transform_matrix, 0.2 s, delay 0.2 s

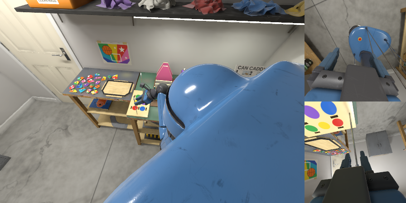R 461 -373 1042, 66 39 -65, -51 86 0, 30. L 172 220 791, 0 0 -100, 5 -100 0, 94. Base. Head -52 52. Camera 77 -59 1655, 38 -49 -79, -79 -62 0
right matrix: -0.556 -0.509 0.658 0.461 -0.331 0.861 0.387 -0.373 -0.763 -0.002 -0.647 1.042; gripper: 0.030
left matrix: 0.999 0.049 -0.002 0.172 0.049 -0.999 0.001 0.220 -0.002 -0.001 -1.000 0.791; gripper: 0.094
base: 0.000 0.000 0.000
head: -0.904 0.903

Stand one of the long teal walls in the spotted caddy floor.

right matrix: -0.556 -0.510 0.656 0.449 -0.331 0.860 0.388 -0.381 -0.762 -0.002 -0.647 1.059
